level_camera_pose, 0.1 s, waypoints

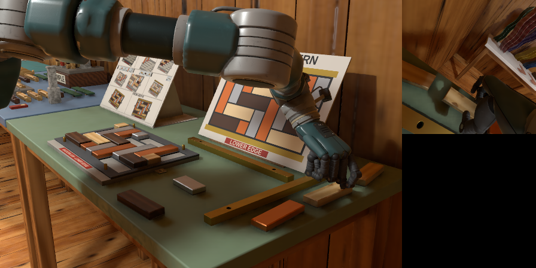R 261 356 790, 2 100 -2, 60 -3 -80, 27, tips 16 17 107, 16 76 108, 7 44 74, -10 40 65, -21 39 60. Base. Camera 1232, 0 29 96, 100 2 0
R565589448502600498560497420027t500500500i500500500m500500500r500500500l500500500 B500500500

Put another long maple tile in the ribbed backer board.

R566592447501600498561498420027i500499500m500499499
